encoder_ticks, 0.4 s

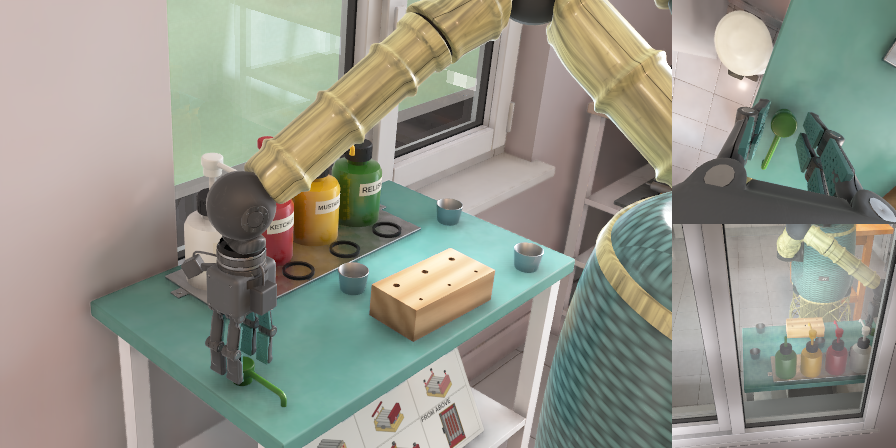R joints 126 -5 59 102 -55 -55 67, 555 261 41, 1 0 -100, 32 -95 0, 46. Torso joints 452. Camera -298 719 751, 72 -51 -46, -56 -83 5
3487,1986,2724,3214,1426,1422,2814,46,452

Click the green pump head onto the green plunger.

3481,1981,2716,3216,1418,1434,2819,46,452
